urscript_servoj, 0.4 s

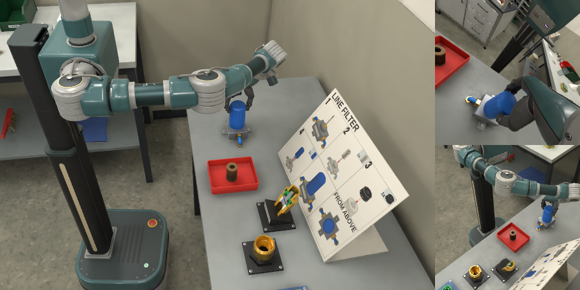R joints 90 -3 -99 52 -56 107 50, 504 91 113, 0 1 -100, -99 -11 0, 48, tips 17 15 124, 24 79 125, 6 78 125, -10 42 56, -22 42 51. Torso joints 729. Base. Camera 425 -958 968, 1 71 -70, 100 0 1
servoj([1.5767, -0.0482, -1.7330, 0.9015, -0.9796, 1.8720, 0.8793])
rq_move(127)
set_thumb([0.017, 0.015, 0.124])
set_index([0.024, 0.079, 0.125])
set_middle([0.006, 0.078, 0.125])
set_ring([-0.010, 0.042, 0.056])
set_little([-0.022, 0.042, 0.051])
set_torso([0.729])
set_base([0.000, 0.000, 0.0000])

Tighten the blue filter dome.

servoj([1.5934, 0.2736, -1.7297, 1.2960, -0.8736, 1.2637, 1.7504])
rq_move(166)
set_thumb([0.019, 0.058, 0.110])
set_index([0.022, 0.056, 0.120])
set_middle([0.006, 0.056, 0.118])
set_ring([-0.010, 0.043, 0.056])
set_base([0.000, 0.000, 0.0001])
